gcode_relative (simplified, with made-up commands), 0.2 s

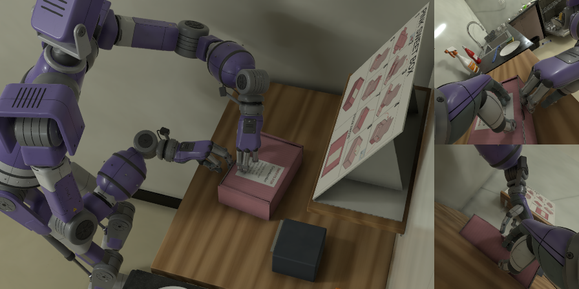R 464 -3 882, 71 -6 -70, 70 -5 71, 27, tips 15 27 124, 24 69 125, 7 69 127, -10 40 66. L 528 -11 923, 2 -1 -100, -2 100 -1, 38, tips 14 -18 124, 24 -75 125, 9 -67 123, -10 -40 66. Base. Camera 665 -1230 2304, -12 67 -73, 99 13 -4

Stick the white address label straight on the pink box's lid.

T1 G91 G1 X0.0 Y0.0 Z0.0 A0.0 B0.0 C0.0 S30.1
T1 M100 (index) -0.1 -1.6 0.1
T2 G91 G1 X-2.6 Y-0.3 Z0.0 A0.0 B0.0 C0.0 S39.0
T2 M100 (thumb) 0.1 -0.2 -0.1
T2 M100 (index) -0.8 1.1 0.9
T2 M100 (middle) -0.9 -10.2 4.1
